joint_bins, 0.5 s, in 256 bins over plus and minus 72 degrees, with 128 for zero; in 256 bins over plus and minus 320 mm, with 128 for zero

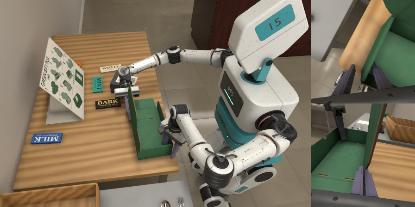R joints 71 40 -80 54 -38 76 -95, 563 -150 40, -5 87 -48, 100 6 0, 3. L joints 95 25 -99 111 -95 85 -59, 413 77 31, 12 6 -99, 58 -81 2, 49. Torso joints 278. Base. Camera 623 711 1018, -15 -69 -71, -98 17 4

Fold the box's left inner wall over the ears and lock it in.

128 128 128 128 128 128 128 0 133 129 117 145 97 120 103 19 128 128 128 128
